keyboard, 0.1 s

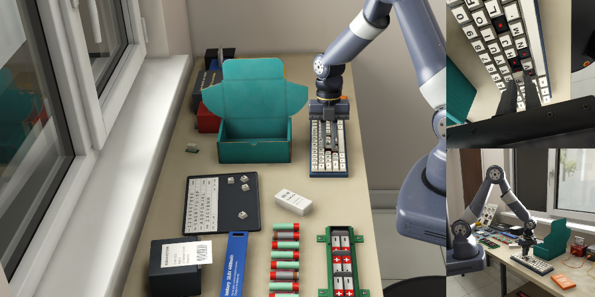R 215 1003 1538, -3 97 -22, 99 1 -12, 14. Base. Camera 1057, -5 54 84, 100 9 0

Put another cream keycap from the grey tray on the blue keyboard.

> x2
